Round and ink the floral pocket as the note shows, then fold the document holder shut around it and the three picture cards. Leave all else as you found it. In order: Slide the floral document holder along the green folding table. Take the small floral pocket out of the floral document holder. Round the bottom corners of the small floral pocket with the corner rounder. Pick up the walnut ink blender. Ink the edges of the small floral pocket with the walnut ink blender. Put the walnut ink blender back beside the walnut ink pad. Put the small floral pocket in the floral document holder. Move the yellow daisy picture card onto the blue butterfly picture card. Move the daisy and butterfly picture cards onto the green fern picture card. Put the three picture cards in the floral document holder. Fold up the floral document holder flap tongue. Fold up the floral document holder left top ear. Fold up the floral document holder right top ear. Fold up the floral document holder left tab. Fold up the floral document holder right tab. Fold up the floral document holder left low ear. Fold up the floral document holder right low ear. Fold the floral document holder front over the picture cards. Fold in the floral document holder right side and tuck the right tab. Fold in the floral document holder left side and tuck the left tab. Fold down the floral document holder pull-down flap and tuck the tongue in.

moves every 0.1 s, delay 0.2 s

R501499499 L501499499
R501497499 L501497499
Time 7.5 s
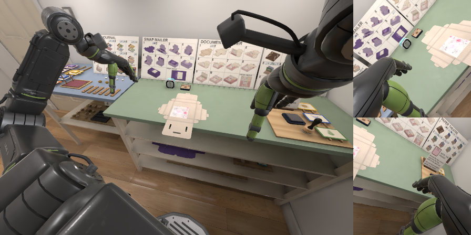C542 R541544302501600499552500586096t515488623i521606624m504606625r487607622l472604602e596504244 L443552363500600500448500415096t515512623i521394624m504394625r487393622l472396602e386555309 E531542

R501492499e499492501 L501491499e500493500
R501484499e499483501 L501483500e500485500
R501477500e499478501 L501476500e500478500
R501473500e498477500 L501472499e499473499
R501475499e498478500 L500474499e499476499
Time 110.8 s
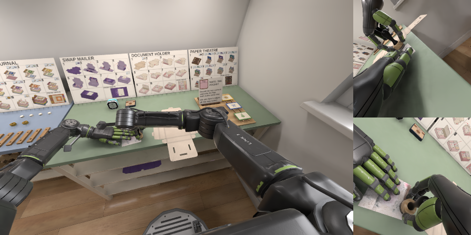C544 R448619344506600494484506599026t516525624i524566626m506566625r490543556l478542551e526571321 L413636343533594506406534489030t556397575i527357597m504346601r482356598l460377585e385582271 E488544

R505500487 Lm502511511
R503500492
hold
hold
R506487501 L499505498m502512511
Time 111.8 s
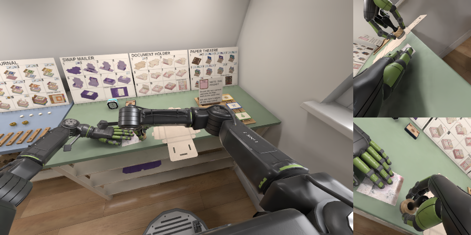C544 R459611343505600495485506599026t516525625i524566626m506566625r490543556l478541551e541567324 L413636343533594506406533489030t556397575i527357598m504347602r482356599l460377585e384582270 E488544

R557486530502501502500e555492498 L504506484499481504500
R556486529502501502500 L505506482499479504500i498503503r501500500
R557489529501501501500 L507506482498477504500m499511511
R558491529501501501500 L509505482498475504500
R558495528501501501500 L511506482498474503500i498502503m498512512r500500499
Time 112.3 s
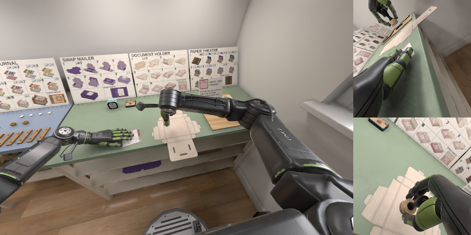C544 R489603359502600499486502599026t516525625i524566626m506566625r490543556l478541551e570564322 L415635337529595514413532463030t556397575i527358598m506346601r483356598l460377585e373582251 E488544

R556496526501501501500e542494482 L513506483497474503500
R543499520 L512505486497479502500m497512512r499499499e490480487
R530500514 L509505490498485502500i498502503e493481497
R523501510 L506505493497488502500i499501502m497512512
R523500510 L506505492497489502500i499501501
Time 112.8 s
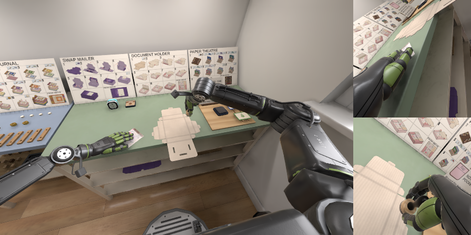C543 R515602372500600499488501599026t516525625i524566626m506566625r490543556l478541551e588562314 L420636331521595524436532430029t556397575i526358598m506347602r483355597l460377585e366574239 E488544

R524501510501500500500 L507505492497489502500m497512511
R526502511 L508505493496488501500i500501500
R529502512 L509505493496486501500i502501500
R530502512 L509505493496484502500i502500500
R535502514 L511505493496482502500i502500500
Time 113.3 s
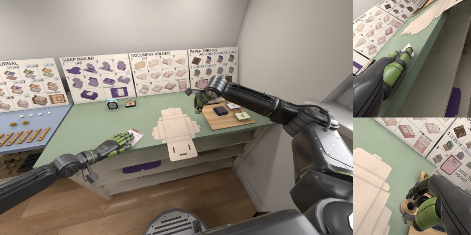C544 R528603378500600500488500599026t516525625i524566626m506566625r490543556l478541551e596562309 L425636328516595528452532419029t556397575i525358598m504347602r482355597l460377585e366576235 E488544

R545504519e516496487 L514505494497478501500
R553505523t501520494i497488496m500493497e515496487 L516504495497475501500i501500500
R556504524e513497488 L515504496497475501500
R551507521 L514504498497477501500i500499499
R540513517 L512504499496480500500m497511511
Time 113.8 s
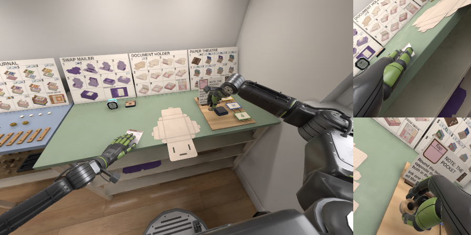C544 R552605388500600500488500599026t515525624i523566626m506566625r490543556l478541551e603561303 L432636326505595531483532407029t556397575i527357597m505347602r482355597l460377585e375595232 E488544

R525518511 L508504500496484500500
R511520505 L503504499
R502515501 L500500498
L498489498
L498480498m498510509
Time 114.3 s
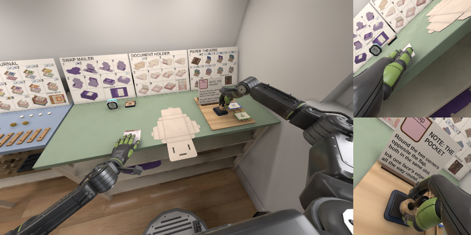C544 R567614394500600500487500599026t515525624i523566626m506566625r490543556l478541551e603563301 L437636326496595531507532405030t556397575i527357597m505347603r482355597l460377585e383605236 E488544

L499476499m499505505
L495479503499507500500m501495495
L486488510499525500500m502491492
R499497498 L480494513500534500500m502492492
R497490497 L480495511501530499500m501495494
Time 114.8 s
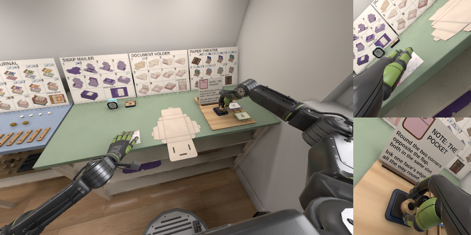C544 R567614394500600500488500599026t514525624i523566625m506566625r490543556l478541551e604563301 L436627327499596529499529404026t556397575i527357597m503354609r482355597l460377585e376596238 E488544

R496482497 L484496509501524499500
R496477497 L486496508500522499500
R490481494 L486497508500521499500
R479488490 L485497509501520499500
R471493488 L486497509501519500500
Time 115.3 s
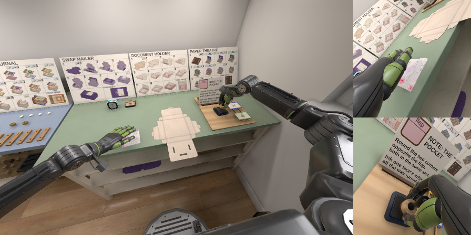C544 R565607393500600500488500599026t514525624i523566626m506566625r490543556l478541551e604561301 L428625332513596525452528417030t556397575i527357597m504347602r482355597l460377585e367577239 E488544

R469494487e496497505 L487497509500520500500e505507512
R466494484 L487498510500523500500e512520518
R455494479 L483498512500530500500e518521530
R446495476 L481497514500535499500e524516545
R448495478 L482496514500534499500
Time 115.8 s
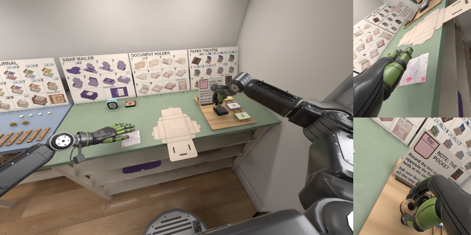C544 R549604386500600500488500599026t514525624i523566626m506566625r490543556l478541551e602560304 L420624338522596518423528442030t556397575i527357597m504347602r482355597l460377585e371581248 E488544

R454495480 L484497513500531500500
R456495480 L487496511500527501500
R448495476 L493497505500516501500
R440496472
R436499471e456502523
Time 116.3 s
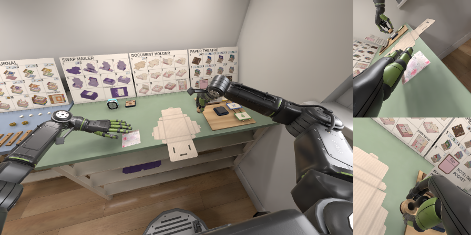C544 R523602375500600500488500599026t514525624i523566626m506566625r490543556l478541551e590562312 L412623344530595504405531492030t556397575i527357597m504347602r482355597l460377585e384580271 E488544

R435502472e451501522
R435505472499500500500t504520494i499489496m500493498e446504519
R436508472e443506515
R438510473
R438511473
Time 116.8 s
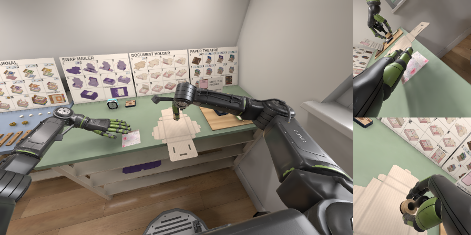C544 R488603360500600500488500599026t515525624i523566625m506566625r490543556l478541551e564564323 L412623344529596503405530493030t556397575i527357597m504347602r482355597l460377585e385580271 E488544

R438512473 L501498499
R444512475
R467507484e466502496
R491501494
R502498500t501519495i498488497
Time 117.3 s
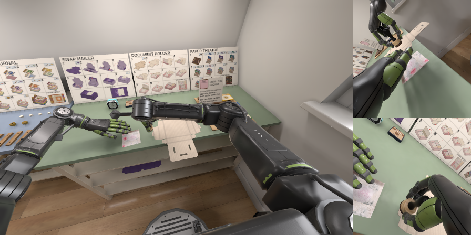C544 R457610347500600499488501599026t516525624i524567625m506566625r490543556l478541551e536568323 L412623344529596503405529493030t556397575i527357597m504347602r482355597l460377585e385580271 E488544

hold
hold
hold
hold
L501498498
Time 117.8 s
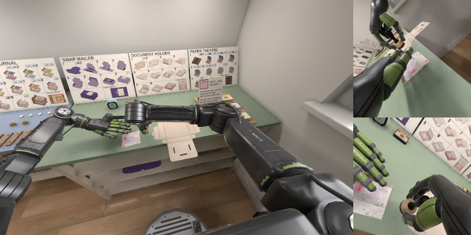C544 R456610347500600500488500599026t515525624i523566625m506566625r490543556l478541551e536567323 L412623344529596503405529493030t556397575i527357597m504347602r482355597l460377585e385580271 E488544

hold
hold
R501500498 L502501499
R497504492502499499500 L503510496500499500500
R493508484503498498500 L505519494499497500500
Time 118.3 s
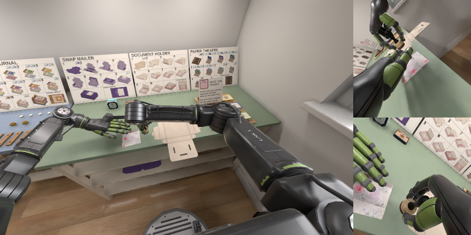C544 R456610346500600500488500599026t515525624i523566625m506566625r490543556l478541551e536567323 L412623344529596503405529493030t556397575i527357597m504347602r482355597l460377585e385580271 E488544

R490510479504497498500 L504523493499496500500
R490511480504497498500 L503521495500497501500
R492512483503498498500 L502519497
R494511486503498499500 L502516499
R498510492 L502510499
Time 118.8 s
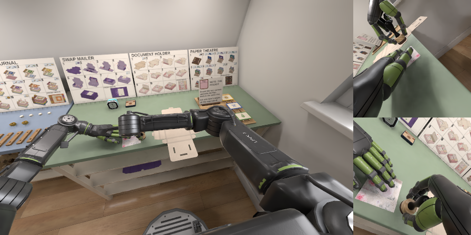C544 R451615339503600506484495599026t515525624i523566625m506566625r490543556l478541551e530571321 L414633342529596504405529489030t556397575i527357597m504347602r482355597l460377585e385586268 E488544

R500509497 Lm500502503r500501501
R501505500 Li500502502m500503505r500502502
R501501500 Li500502503m500504505r500502503
Li500503504m500505506r501503503
Lr501503504
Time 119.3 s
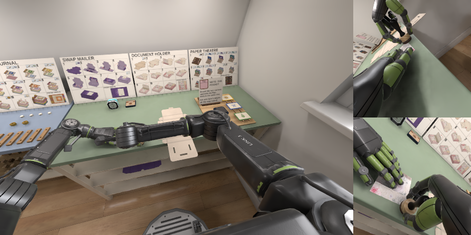C544 R450619336504600508482493598026t515525624i523566625m506566625r490543556l478541551e529573320 L414636342530595505406531489032t556397575i527355594m504344599r482354595l460377585e386587269 E488544

Li500503504m501505506
Lm501506507r501503504
Li500504504
Lm501506507
Lm501507507r500503503
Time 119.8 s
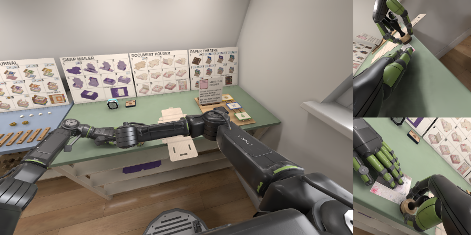C544 R450619336504600508482493598026t515525624i523566625m506566625r490543556l478541551e529573321 L414636342531595505406531489031t556397575i527356596m504345600r482354597l460377585e386587269 E488544

R501500500 Li500503504m500507507
Lm500507507r500503503
Lm500507508
L499504498499500503500
R501500501
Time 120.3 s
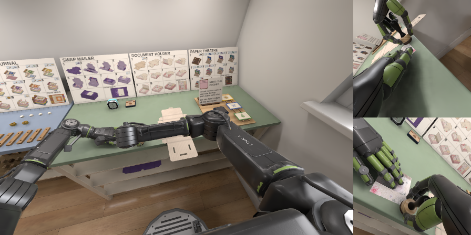C544 R450620336504600508482493598026t515525624i523566625m506566625r490543556l478541551e529573321 L414636342531595505406532489031t556397575i527356597m504346600r482355598l460377585e386587269 E488544

R500500503 Li500503503
R499500508 Lm501508508
R497500513
R496500516 Li501503503m501508509
R495500517e495493501 Lr501502502
